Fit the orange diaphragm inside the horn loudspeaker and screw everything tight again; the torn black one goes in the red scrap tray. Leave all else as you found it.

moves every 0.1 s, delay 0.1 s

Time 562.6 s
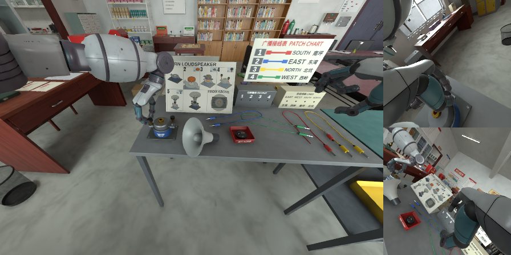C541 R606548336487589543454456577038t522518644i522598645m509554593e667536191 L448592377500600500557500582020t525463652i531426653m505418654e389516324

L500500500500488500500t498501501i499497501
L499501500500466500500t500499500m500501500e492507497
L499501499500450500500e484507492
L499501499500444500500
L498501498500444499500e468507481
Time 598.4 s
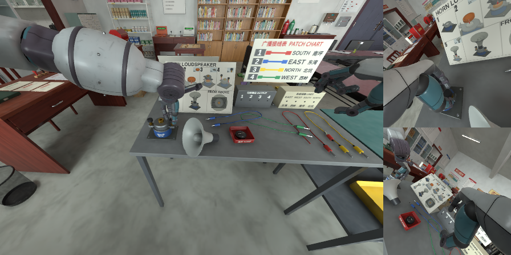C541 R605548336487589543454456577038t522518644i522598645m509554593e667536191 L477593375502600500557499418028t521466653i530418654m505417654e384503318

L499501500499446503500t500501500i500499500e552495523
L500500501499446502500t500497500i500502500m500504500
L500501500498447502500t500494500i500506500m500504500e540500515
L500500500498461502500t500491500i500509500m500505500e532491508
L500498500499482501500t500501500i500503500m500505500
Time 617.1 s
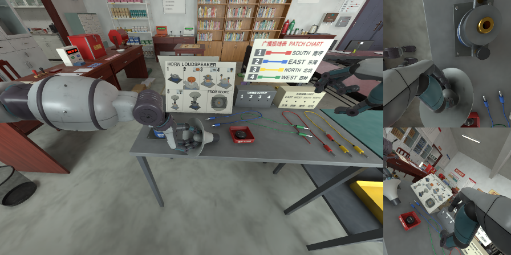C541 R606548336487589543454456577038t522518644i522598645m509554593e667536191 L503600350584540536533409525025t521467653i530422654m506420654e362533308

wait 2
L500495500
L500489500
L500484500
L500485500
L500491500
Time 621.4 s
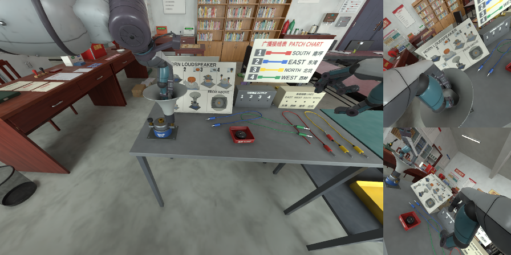C541 R606548336487589543454456577038t522518644i522598645m509554593e667536192 L475557369502600499499499400025t522466653i531422654m506420655e365494299

L483501511500446502500e533510533
L483500511500446502500e540488526
L483499510500446503500e541484523
L484499509500448503500e540480518
L487502508499452503500e538478514
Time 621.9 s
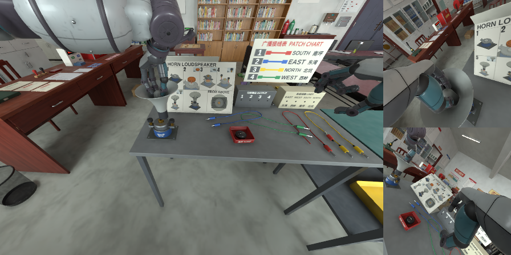C541 R605548336487589543454456577038t522518644i522598645m509554593e667536192 L466557375503600500584498446025t522466653i531422654m506420655e381498314

L492505505499459503500e535478510
L497506502499467502500e529485509
L499506500499476501500e521488505
L500503500499485501500e516488502
L500501499500493501500
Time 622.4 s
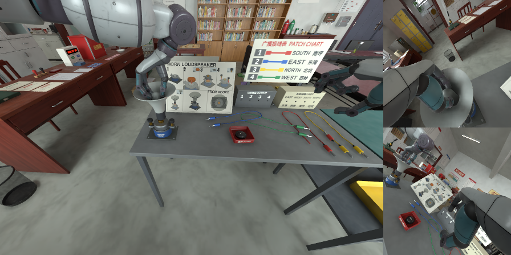C541 R605549336487589543454456577038t522518644i522598645m509554593e667536191 L463560376501600500600499506025t522466653i531422654m506420655e396489318

hold
hold
hold
L500500500
hold
hold
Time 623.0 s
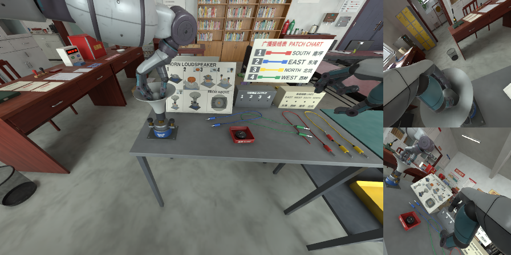C541 R606548336487589543454456577038t522518644i522598645m509554593e667536191 L463561376500600500600500509025t522466653i531422654m506420655e398487318

L498500499
L497501499
L498504500m500516492
L500508500
L500510500
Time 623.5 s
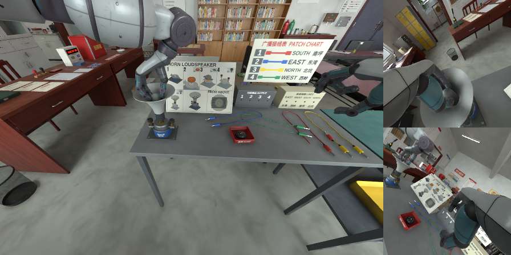C541 R606548336487589543454456577038t522518644i522598645m509554593e667536191 L462562376500600500600500509025t522466653i531422654m506420655e397488318

L500509500
L500505500
L499503500499500500500
hold
hold
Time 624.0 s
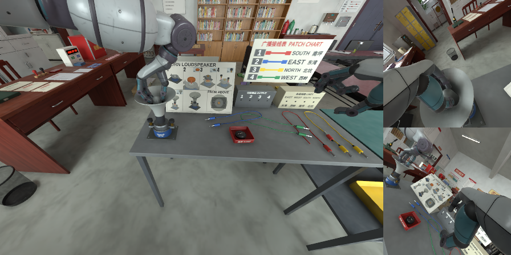C541 R605548336487589543454456577038t522518644i522598645m509554593e667536192 L462565377500600500600500509025t522467653i531423654m506421654e397489319

L500503499500522500500e489495492
L500503499500544500500
L500503499500553500500e464498479
L501503498500554499500e455513479
L501503498500555499500e446530478
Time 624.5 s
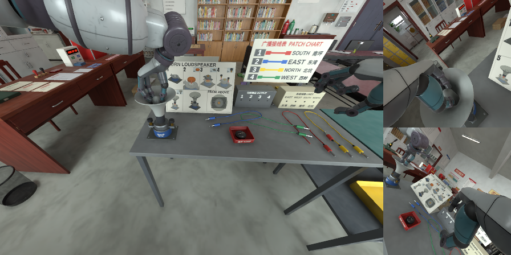C541 R605548336487589543454456577038t522518644i522598645m509554593e667536191 L463564377499600500592500460025t523467653i531423654m505421654e389488314

L501503498500555499500e443543477
L500503497500555499500
L500503497499554499500e451529467
L499503497499550498500
L499503498500546498500t503461485e467521472
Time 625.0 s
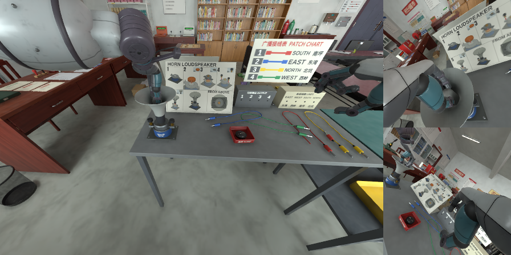C541 R606548336487589543454456577038t522518644i522598645m509554593e667536191 L464564376498600500515500401024t523467653i531422654m505421654e363504301

L499503498500542498500
L498503498499539499500
L498503499499538499500
L498503499499537499500
L498502499499537499500e497519502
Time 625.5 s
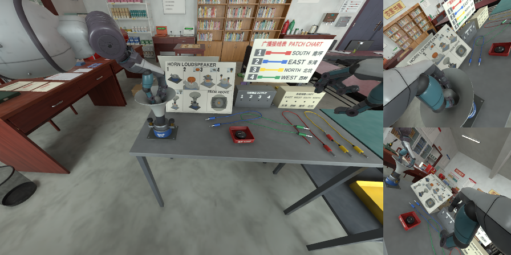C541 R605548336487589543454456577038t522518644i522598645m509554593e667536191 L464565375499600501442500419024t523467653i531422654m505421654e351513292

L498503500499536499500
L497503500499537500500
L497502500499539500500
L497503501498540500500t502461485
L497503501498544500500e524508528
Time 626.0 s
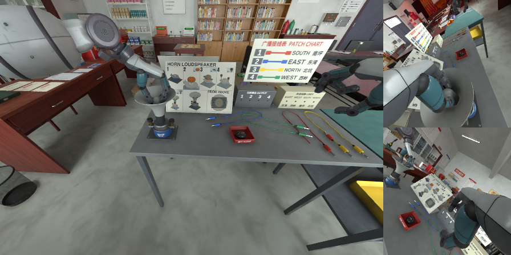C541 R605548336487589543454456577038t522518644i522598645m509554593e667536192 L463565375500600501403500474024t523466653i531422654m505420654e353521297

L497502502499549501500
L498502502500552501500e538503537
L498502503499553501500
L499502503499554501500e546493536
L499502503500554502500e548490533
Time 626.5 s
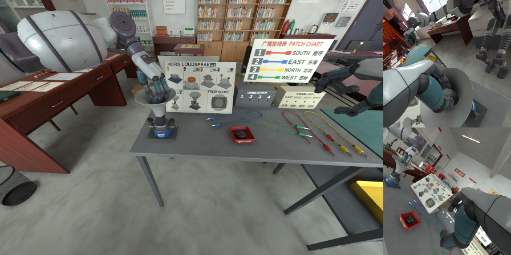C541 R605548336487589543454456577038t522518644i522598645m509554593e667536192 L462565375501600500420501559024t522466653i531422654m505420654e370525313

L500502503500554502500e545491527
Re500496499 L500502504500553502500e542479521
L501503503500548501500e539455513
L501503502500542502500e534442503
L501503502500538502500t502469490i498520493m501514494e530446498
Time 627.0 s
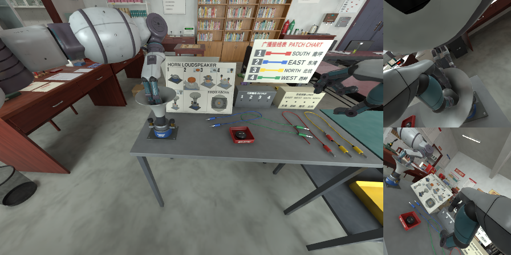C541 R606549337487589543454456577038t522518644i522598645m509554593e667536192 L462565376502600500503500600024t522466653i531422654m505420654e391514325

L500501502500525501500t501488497i499508498m501505498e520466498
L500499501t500501500i501500500m500499500
L501496501501497500500i501500500
L500493501501487501500i500500499m500499500e498495497
L500493500500471501500t500501500i499500500m500499500e491498495
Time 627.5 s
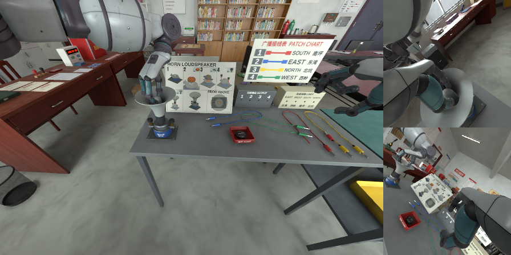C541 R606548336487589543454456577038t522518644i522598645m509554593e667536191 L462564376500600500536500593028t522468653i532420655m505418654e399499324

L500497499500455500500t500503500i500498500m500498500e479500490
L499500499500447499500t500504500i500494500m500496500
L499501499500445499500i499494500m500497500e455519482
L499501498500445499500t500501500e448527478
L499500498500445499500t500499500i499499500e447528474
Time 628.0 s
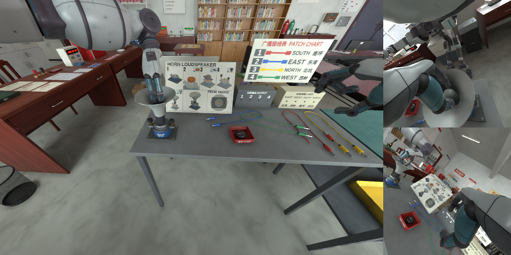C541 R605548336487589543454456577038t522518644i522598645m509554593e667536191 L462563376499600500459499591035t522471653i531415654m505415654e386501318

L500499499501445499500
L501500499501445498500e453503461
L501499498501449498500
L501499498501452498500e467493464
L501499499502457498500
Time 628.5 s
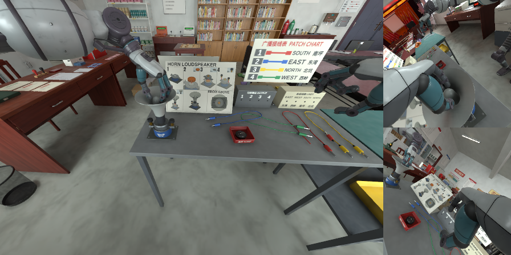C541 R606548336487589543454456577038t522518644i522598645m509554593e667536191 L463563375498600499401498515035t522470653i530414655m505414654e363506303

L501500499502463498500e482487473
L501501499501467499500
L501500499501468500500e492488484
L501500500502468500500e492498489
L500500500502468500500e493508495
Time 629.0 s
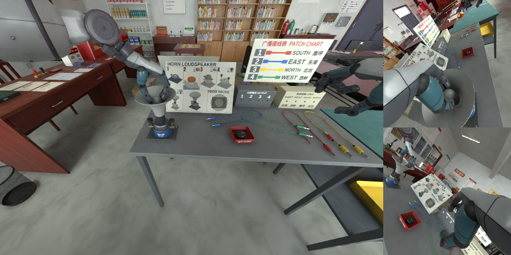C541 R605548336487589543454456577038t522518644i522598645m509554593e667536191 L463563375499600498414499448035t522470653i530414655m505414654e355499291

L500501500501468500500e496511500
L501500501501466500500e500512506
L501500501501464501500e504514512
L501500501501462501500e509515518
L500501501501459501500
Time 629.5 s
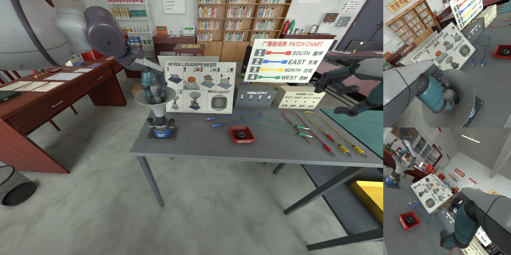C541 R605548336487589543454456577038t522518644i522598645m509554593e667536191 L463563375500600499461499408035t522470653i530414655m505414654e354505292

L500500501501455502500
L501500501501451502500
L501500501500448502500e545479534
L501501502500446502500e551478535
L500500502500445503500
